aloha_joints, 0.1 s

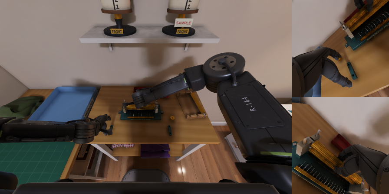R joints 99 8 -121 103 51 -67 111, 498 36 86, 0 0 -100, 100 0 0, 18, tips 13 25 104, 20 55 105, 6 55 105, -8 34 54, -18 33 49. L joints 86 68 -124 143 18 -73 101, 369 221 61, 1 0 -100, -100 -9 -1, 74, tips 12 4 105, 20 -83 105, 5 -82 105, -8 -34 55, -18 -33 50. Torso joints 720. Base. Head 0 49. Camera 132 2 587, 66 0 -75, 0 -100 0
[1.497, 1.181, -2.165, 2.503, 0.306, -1.271, 1.759, 0.92, 0.012, 0.004, 0.105, 0.020, -0.083, 0.105, 0.005, -0.082, 0.105, -0.008, -0.034, 0.055, -0.018, -0.033, 0.050, 1.724, 0.143, -2.112, 1.796, 0.899, -1.165, 1.931, 0.22, 0.013, 0.025, 0.104, 0.020, 0.055, 0.105, 0.006, 0.055, 0.105, -0.008, 0.034, 0.054, -0.018, 0.033, 0.049, 0.720, 0.000, 0.000, 0.000, 0.002, 0.852]

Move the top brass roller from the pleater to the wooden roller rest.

[1.497, 1.181, -2.166, 2.504, 0.305, -1.272, 1.760, 0.92, 0.012, 0.004, 0.105, 0.020, -0.083, 0.105, 0.005, -0.083, 0.105, -0.008, -0.034, 0.055, -0.017, -0.033, 0.050, 1.737, 0.148, -2.104, 1.805, 0.911, -1.171, 1.925, 0.03, 0.015, 0.042, 0.097, 0.019, 0.046, 0.102, 0.004, 0.043, 0.101, -0.008, 0.034, 0.053, -0.017, 0.033, 0.048, 0.720, 0.000, 0.000, 0.000, 0.004, 0.851]
